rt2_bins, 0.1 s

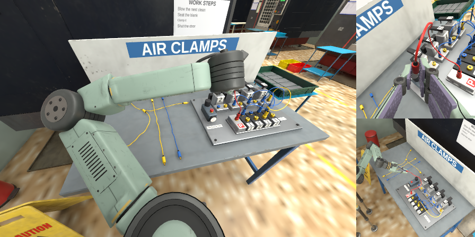R 663 -212 269, 79 -38 -49, -58 -73 -36, 13. Base. Head -4 44. Camera 238 -6 492, 72 -5 -69, -7 -100 0

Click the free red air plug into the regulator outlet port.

0 137 128 113 115 137 133 254 128 128 128 128 128
